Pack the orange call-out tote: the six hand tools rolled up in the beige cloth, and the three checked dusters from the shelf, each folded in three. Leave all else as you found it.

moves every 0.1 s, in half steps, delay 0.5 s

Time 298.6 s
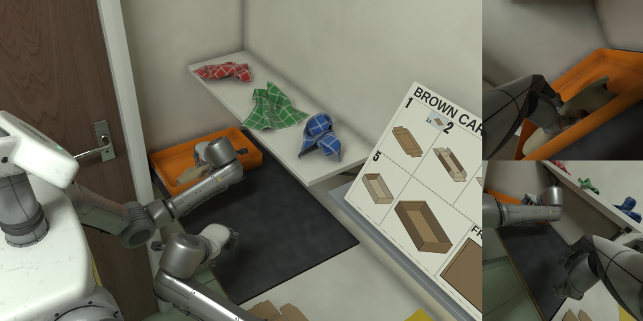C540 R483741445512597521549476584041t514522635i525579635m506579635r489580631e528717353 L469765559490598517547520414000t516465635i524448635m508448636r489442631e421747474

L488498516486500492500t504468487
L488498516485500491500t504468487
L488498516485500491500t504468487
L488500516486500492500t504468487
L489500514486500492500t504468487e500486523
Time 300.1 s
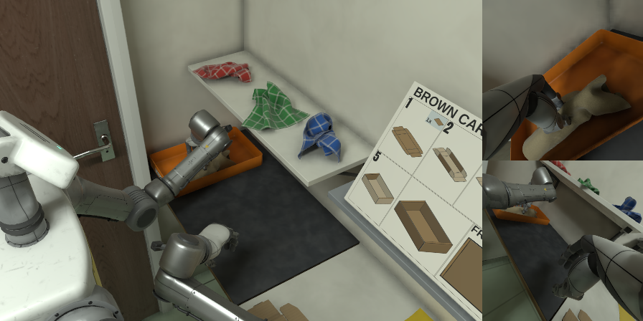C540 R483741445512597521549476584041t514522635i525579635m506579635r489580631e528717353 L464769568509598483547481414000t516464635i524448635m508448636r489442631e423740485

L494514506493500496500t504468487
L495514504494500499500t504468487
L496512502t504467487
L497510498500500500500t504467487
Lt504467487
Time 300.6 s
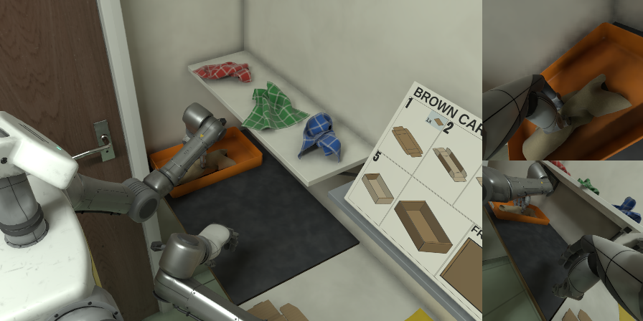C540 R483741444512597521549476584041t514522635i525579635m506579635r489580631e528717353 L462770571516595471545467417001t516465635i524448635m507448636r489442631e423736489

Lt504467487
L500510496t504467487
Lt504467487
Lt504467487
Lt504467487
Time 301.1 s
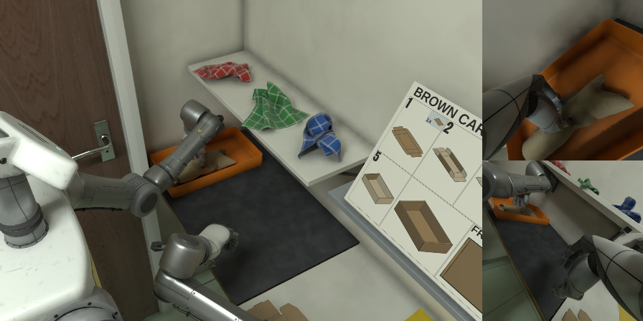C540 R483741444512597521549476584041t514522635i525579635m506579635r489580631e528717353 L461771572518593467544462419001t516466635i524449635m507449636r489443630e424734491

Lt504467487
Lt504467487
Lt504467487
Lt504467487
Lt504467487
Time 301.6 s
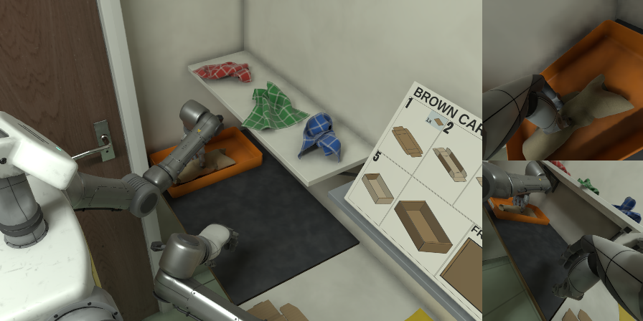C540 R483741444512597521549476584041t514522635i525579635m506579635r489580631e528717353 L461771572519593467544462419001t516466635i524449635m507449636r489442630e423734491

Lt504467487
Lt504467487
Lt504467487
Lt504467487
Lt504467487
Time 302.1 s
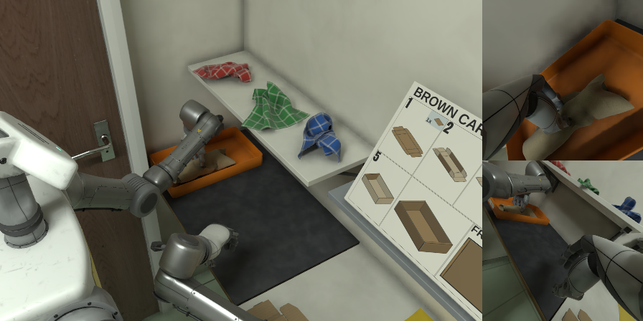C540 R483741444512597521549476584041t514522635i525579635m506579635r489580631e528717353 L461771572518593467544463419001t516466635i524449635m507449636r489442630e423734491

Lt504467487
Lt504467487
Lt504467487
Lt504467487
Lt504467487
Lt504467487
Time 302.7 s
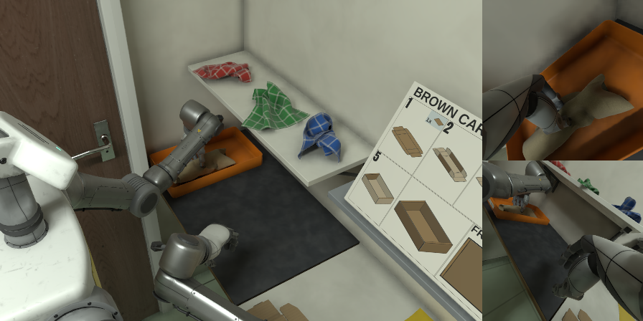C540 R483741444512597521549476584041t514522635i525579635m506579635r489580631e528717353 L461771572518593467544463419001t516466635i524449635m507449636r489442630e423734491

Lt504467487
Lt504467487
Lt504467487
Lt504467487
Lt504467487
